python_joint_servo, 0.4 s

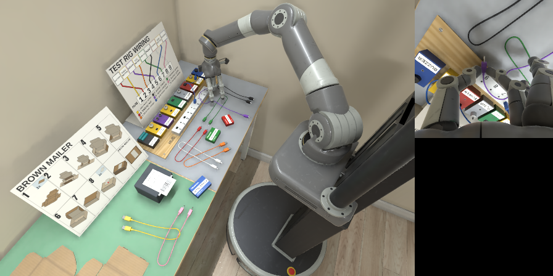R joints 35 64 33 73 -57 64 -160, 702 -193 851, -2 -4 -100, -86 51 -1, 7, tips 0 -17 176, 30 100 174, 0 14 177, -30 100 174. Torso joints 812. Base. Camera 64 595 1777, 37 -44 -82, -76 -65 0
arm.servo_j([0.606, 1.124, 0.575, 1.267, -1.002, 1.121, -2.786])
arm.gripper.move(0.007)
arm.move_thumb(0.000, -0.017, 0.176)
arm.move_index(0.030, 0.100, 0.174)
arm.move_middle(0.000, 0.014, 0.177)
arm.move_ring(-0.030, 0.100, 0.174)
torso.move(0.812)
base.move(0.000, 0.000, 0.000)

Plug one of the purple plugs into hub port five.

arm.servo_j([0.384, 1.170, 0.397, 1.131, -1.137, 1.331, -2.750])
arm.gripper.move(0.000)
arm.move_thumb(0.000, -0.012, 0.174)
arm.move_middle(0.000, 0.007, 0.175)
